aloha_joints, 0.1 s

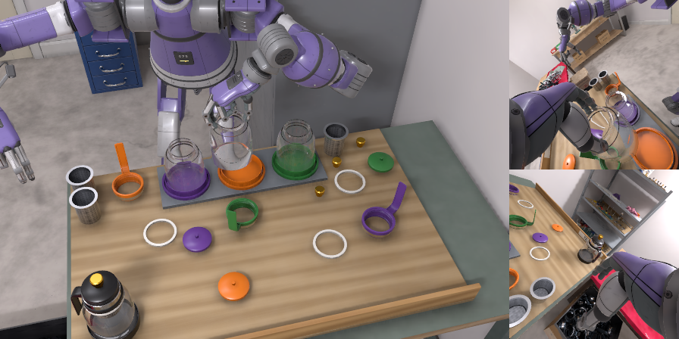R joints 101 69 -52 100 92 -75 -6, 531 -300 252, 0 1 -100, 82 57 1, 85, tips 16 -3 124, 24 97 126, 6 97 125, -10 40 66. L joints 90 56 -31 121 104 -92 -14, 403 160 277, 1 0 -100, -24 97 0, 60, tips 15 -9 124, 24 -84 126, 6 -84 125, -10 -43 56. Torso joints 399. Base. Camera 1328 247 1125, -67 -2 -74, -3 100 0
[1.574, 0.971, -0.533, 2.117, 1.819, -1.609, -0.241, 0.63, 0.015, -0.009, 0.124, 0.024, -0.084, 0.126, 0.006, -0.084, 0.125, -0.010, -0.043, 0.056, 1.768, 1.202, -0.911, 1.744, 1.601, -1.311, -0.107, 0.89, 0.016, -0.003, 0.124, 0.024, 0.097, 0.126, 0.006, 0.097, 0.125, -0.010, 0.040, 0.066, 0.399, 0.000, 0.000, 0.000]

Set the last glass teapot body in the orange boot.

[1.411, 1.095, -0.456, 2.242, 1.900, -1.545, -0.339, 0.48, 0.016, -0.032, 0.121, 0.023, -0.072, 0.124, 0.006, -0.073, 0.123, -0.010, -0.042, 0.056, 1.768, 1.202, -0.911, 1.745, 1.600, -1.311, -0.107, 0.89, 0.015, -0.003, 0.124, 0.024, 0.097, 0.126, 0.006, 0.097, 0.125, -0.010, 0.040, 0.065, 0.399, 0.000, 0.000, 0.000]
